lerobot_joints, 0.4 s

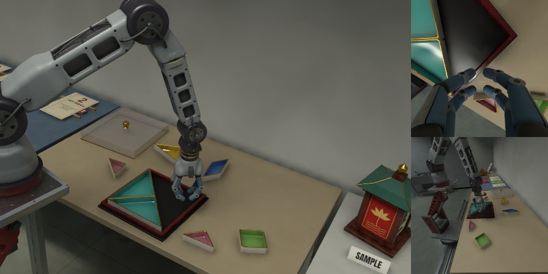R joints 27 53 108 1 19 11, 617 -235 102, 1 0 -100, 78 -63 0, 12, tips 18 -14 147, 18 14 146, -18 14 146, -18 -14 146. Torso joints 594. Base. Camera -315 -974 1027, 70 51 -51, 63 -77 9
{"j1.pos": 26.8, "j2.pos": 53.3, "j3.pos": 107.8, "j4.pos": 1.1, "j5.pos": 18.8, "j6.pos": 11.2, "grip.pos": 10, "thumb_x.pos": 18.4, "thumb_y.pos": -14.1, "thumb_z.pos": 146.6, "index_x.pos": 18.4, "index_y.pos": 14.1, "index_z.pos": 146.4, "middle_x.pos": -18.4, "middle_y.pos": 14.3, "middle_z.pos": 146.4, "ring_x.pos": -18.4, "ring_y.pos": -14.3, "ring_z.pos": 146.4, "t1.pos": 593.6, "forward.pos": 0.0, "left.pos": 0.0, "turn_left.pos": 0.0}

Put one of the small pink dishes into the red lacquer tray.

{"j1.pos": 39.2, "j2.pos": 56.9, "j3.pos": 106.1, "j4.pos": -0.1, "j5.pos": 16.8, "j6.pos": -30.5, "grip.pos": 10, "thumb_x.pos": 18.4, "thumb_y.pos": -14.1, "thumb_z.pos": 146.7, "index_x.pos": 18.4, "index_y.pos": 14.5, "index_z.pos": 146.5, "middle_x.pos": -18.4, "middle_y.pos": 14.4, "middle_z.pos": 146.3, "ring_x.pos": -18.4, "ring_y.pos": -15.2, "ring_z.pos": 146.2, "t1.pos": 593.6, "forward.pos": 0.0, "left.pos": 0.0, "turn_left.pos": 0.0}
